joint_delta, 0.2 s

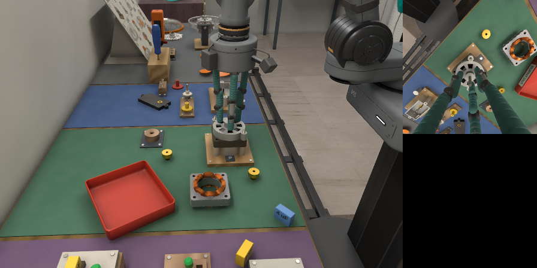R joints -9 11 11 131 -11 44 -13, 475 20 96, 0 0 -100, 0 100 0, 35. Torso joints 702. Base. Camera 569 663 489, -3 -83 -56, -100 4 -1

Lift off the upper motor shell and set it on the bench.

R497502505505501485507482
